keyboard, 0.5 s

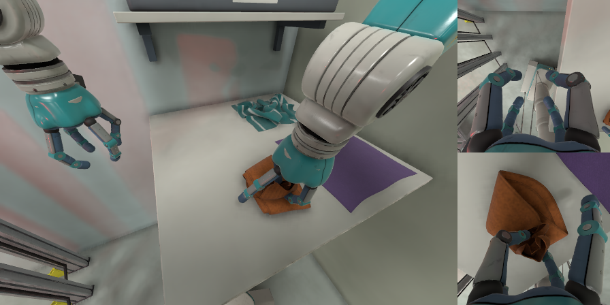R 108 253 178, -4 99 14, 30 15 -94, 19, tips 0 -17 123, 87 0 115, 0 15 121, -87 0 116. L -257 204 229, 0 100 1, 36 -1 93, 55, tips 0 34 123, 34 0 123, 0 -34 123, -34 0 124. Base. Head -6 42. Camera 296, 0 67 74, 100 0 0

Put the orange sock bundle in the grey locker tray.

R> d6 r3 s21 i2 j1 z47 thumb 0 -1 -1 index 3 0 -3 middle 0 2 0 ring -1 0 -1
